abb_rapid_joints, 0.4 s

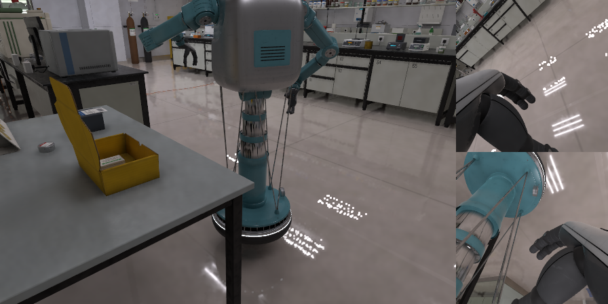R joints 5 57 -50 87 97 -82 62, 103 -263 799, -67 74 3, -21 -15 -97, 83, tips 15 -3 124, 21 96 126, 4 95 126. L joints 56 48 -54 100 75 -64 -14, 499 192 998, 0 0 -100, -58 82 0, 73, tips 15 -3 125, 21 -91 126, 4 -91 126. Torso joints 381. Base. Camera -1336 675 1247, 85 -34 -41, -37 -93 -1
T_ROB_R: MoveAbsJ [4.7,57.1,-50.2,87.3,97.2,-82.3,62.2], vmax, fine, tool0;
T_ROB_R: g_MoveTo 83.3;
T_ROB_R: Set_thumb [14.7,-2.7,124.4];
T_ROB_R: Set_index [21.2,95.7,125.5];
T_ROB_R: Set_middle [3.8,95.4,125.6];
T_ROB_L: MoveAbsJ [55.9,48.4,-53.7,100.3,75.2,-63.5,-14.1], vmax, fine, tool0;
T_ROB_L: g_MoveTo 73.1;
T_ROB_L: Set_thumb [15.3,-2.7,124.6];
T_ROB_L: Set_index [21.0,-90.6,125.5];
T_ROB_L: Set_middle [3.7,-91.1,125.6];
Set_torso [381.4];
Set_base [0.0,0.0,0.0];

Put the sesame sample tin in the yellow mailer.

T_ROB_R: MoveAbsJ [2.1,56.7,-50.6,82.6,100.6,-82.0,72.8], vmax, fine, tool0;
T_ROB_R: g_MoveTo 83.4;
T_ROB_R: Set_thumb [14.8,-2.6,124.4];
T_ROB_R: Set_index [21.2,96.3,125.2];
T_ROB_R: Set_middle [3.8,95.6,125.6];
T_ROB_L: g_MoveTo 73.4;
T_ROB_L: Set_thumb [15.3,-2.3,124.6];
T_ROB_L: Set_index [21.0,-91.1,125.4];
T_ROB_L: Set_middle [3.7,-91.3,125.6];
